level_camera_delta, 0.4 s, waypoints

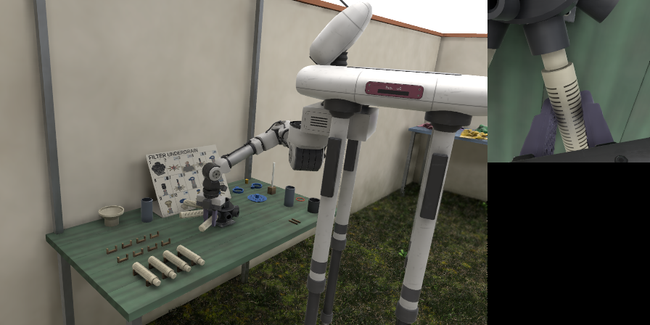R -100 688 1438, 0 100 0, 93 0 -36, 26. Base. Camera 744, 2 28 96, 100 -6 0

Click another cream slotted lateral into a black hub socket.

R510500526500501500490 B500500501
